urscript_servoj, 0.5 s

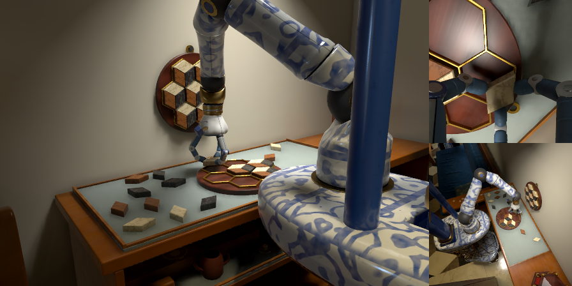R joints -44 48 -53 108 53 51 -37, 508 39 45, 1 3 -100, 100 0 1, 38, tips 0 -27 133, 23 14 132, -23 14 133. Torso joints 538. Base. Camera -343 622 374, 79 -55 -25, -58 -82 -3
servoj([-0.7621, 0.8463, -0.9228, 1.8906, 0.9234, 0.8829, -0.6439])
rq_move(187)
set_thumb([0.000, -0.027, 0.133])
set_index([0.023, 0.014, 0.132])
set_middle([-0.023, 0.014, 0.133])
set_torso([0.538])
set_base([0.000, 0.000, 0.0000])

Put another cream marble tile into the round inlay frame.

servoj([-0.7387, 0.8600, -0.8920, 1.8946, 0.9529, 0.8550, -0.6690])
rq_move(191)
set_index([0.023, 0.013, 0.132])
set_middle([-0.023, 0.013, 0.133])
set_base([0.000, 0.000, 0.0002])
